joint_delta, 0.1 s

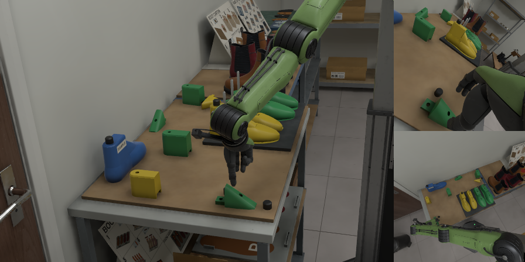R joints 46 21 20 -103 155, 450 -413 107, 0 0 -100, -100 -8 0, 56, tips 15 11 125, 24 82 125, 6 82 125, -10 40 67. Torso joints 936. Base. Camera 1528 -38 746, -83 -37 -41, -38 92 -7

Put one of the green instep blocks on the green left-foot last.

R497501509494498499t500500500i500500500m500500500r500500500 T494 B500500500
